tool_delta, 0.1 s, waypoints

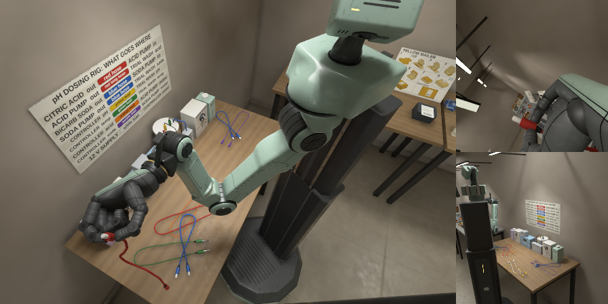R -205 471 150, 16 0 -99, -98 9 -16, 3, tips 23 40 129, 24 69 130, 8 54 76, -14 52 68. Base. Camera 1976, 2 78 62, 100 -3 0

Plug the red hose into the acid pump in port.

R500500500501500500498t501505498i501496498m500499500r500500500 B500500500
